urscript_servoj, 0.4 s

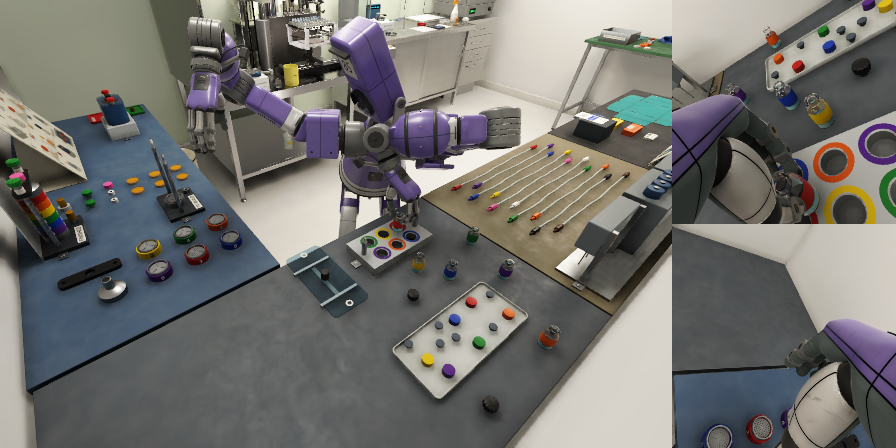R joints 54 118 23 91 -64 90 -169, 402 -418 307, 0 0 -100, 100 0 0, 96, tips 15 -12 123, 21 106 124, 4 106 125, -13 107 122. L joints 160 17 -95 122 103 -110 152, 403 44 86, 1 -1 -100, -61 -79 0, 22, tips 15 -29 124, 23 -65 125, 6 -66 125, -10 -42 56. Torso joints 252. Base. Camera 1146 -97 672, -77 -3 -64, -5 100 1
servoj([0.9440, 2.0636, 0.3928, 1.5819, -1.1092, 1.5707, -2.9493]) # right
rq_move(0) # right
set_thumb([0.015, -0.012, 0.123]) # right
set_index([0.021, 0.106, 0.124]) # right
set_middle([0.004, 0.106, 0.125]) # right
set_ring([-0.013, 0.107, 0.122]) # right
servoj([2.7988, 0.2978, -1.6630, 2.1375, 1.7929, -1.9275, 2.6486]) # left
rq_move(197) # left
set_thumb([0.015, -0.029, 0.124]) # left
set_index([0.023, -0.065, 0.125]) # left
set_middle([0.006, -0.066, 0.125]) # left
set_ring([-0.010, -0.042, 0.056]) # left
set_torso([0.252])
set_base([0.000, 0.000, 0.0000])

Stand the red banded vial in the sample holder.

servoj([0.9441, 2.0644, 0.3935, 1.5803, -1.1087, 1.5711, -2.9502]) # right
servoj([2.8255, 0.2745, -1.6464, 2.1823, 1.9169, -1.9412, 2.8075]) # left
rq_move(237) # left
set_thumb([0.015, -0.043, 0.120]) # left
set_index([0.023, -0.058, 0.122]) # left
set_middle([0.006, -0.057, 0.122]) # left
set_ring([-0.010, -0.043, 0.056]) # left
set_base([0.000, 0.000, -0.0004])
